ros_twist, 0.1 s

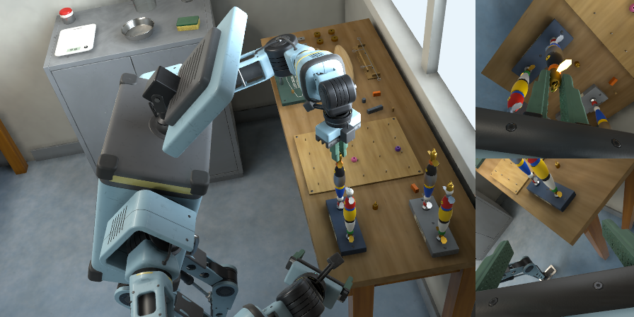R 419 -277 1071, 27 75 -60, 83 -50 -26, 110. L 490 48 1103, 0 1 -100, 80 60 1, 14. Base. Camera 392 -972 2126, -12 71 -70, 99 1 -15

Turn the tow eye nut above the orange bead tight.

right_twist: {linear: {x: 0.000, y: 0.000, z: 0.000}, angular: {x: 0.00, y: 0.00, z: 0.00}}
right_gripper: {position: 0.110}
left_twist: {linear: {x: 0.000, y: 0.000, z: 0.000}, angular: {x: 0.00, y: 0.00, z: -0.04}}
left_gripper: {position: 0.025}
cmd_vel: {linear: {x: 0.000, y: 0.000}, angular: {z: 0.00}}
